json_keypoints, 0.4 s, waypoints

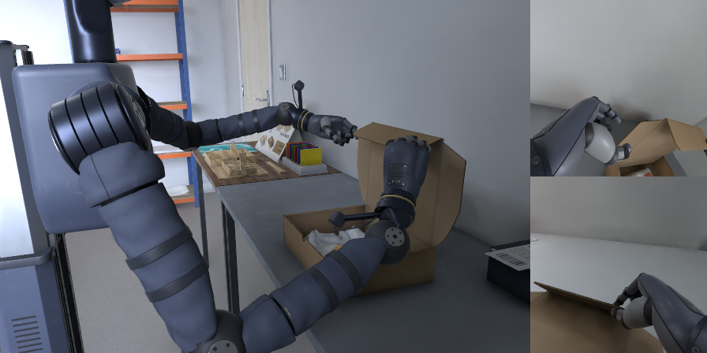R 611 -124 275, 78 62 10, -13 0 99, 0, tips 15 41 124, 16 54 126, 6 46 63, -10 43 56, -22 42 51. L 647 222 245, 5 -94 -35, -100 -6 0, 26, tips 15 -18 124, 15 -75 126, 6 -43 75, -10 -40 66, -21 -39 60. Base. Camera 136 -804 433, 25 94 -25, 96 -27 -4
{"right": {"points": [517.6, -198.2, 263.0, 612.7, -124.3, 265.5, 610.0, -124.3, 285.4], "thumb": [15.1, 40.9, 124.0], "index": [16.4, 53.9, 125.8], "middle": [6.4, 45.6, 62.6], "ring": [-10.0, 43.0, 56.2], "little": [-21.9, 41.8, 50.7]}, "left": {"points": [640.7, 334.5, 286.5, 624.2, 220.8, 244.9, 670.2, 223.5, 244.8], "thumb": [15.0, -18.2, 124.2], "index": [15.4, -75.2, 125.6], "middle": [6.1, -43.5, 74.6], "ring": [-10.3, -39.9, 65.9], "little": [-21.5, -38.9, 60.1]}, "base": [0.0, 0.0, 0.000]}

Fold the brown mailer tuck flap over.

{"right": {"points": [519.2, -198.4, 263.8, 614.6, -124.9, 265.1, 612.0, -124.8, 285.8], "thumb": [18.1, 51.9, 120.0], "index": [19.4, 38.9, 119.8], "middle": [6.4, 44.8, 63.4], "ring": [-10.2, 42.8, 56.1], "little": [-21.2, 40.9, 51.4]}, "left": {"points": [640.3, 335.1, 286.6, 623.7, 221.3, 245.4, 669.8, 223.9, 245.3], "thumb": [14.8, -17.9, 124.2], "index": [15.3, -74.8, 125.6], "middle": [6.0, -43.5, 74.7], "ring": [-10.4, -40.0, 65.8], "little": [-21.1, -39.0, 60.3]}, "base": [-0.1, 0.0, 0.000]}
